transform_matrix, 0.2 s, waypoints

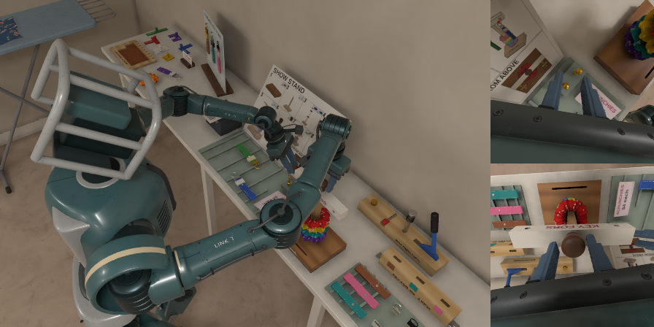R 580 -5 1057, -2 2 -100, -45 89 3, 43. L 590 206 909, 37 -35 -86, -69 -72 0, 28. Base. Camera 134 -652 1932, 22 65 -72, 95 -32 -1
right matrix: -0.894 -0.448 -0.018 0.580 -0.448 0.894 0.021 -0.005 0.006 0.027 -1.000 1.057; gripper: 0.043
left matrix: 0.624 -0.690 0.365 0.590 -0.597 -0.724 -0.347 0.206 0.504 -0.001 -0.864 0.909; gripper: 0.028
base: 0.000 0.000 0.000

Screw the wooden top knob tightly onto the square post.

right matrix: -0.894 -0.448 -0.018 0.580 -0.449 0.893 0.021 -0.005 0.006 0.027 -1.000 1.057; gripper: 0.003
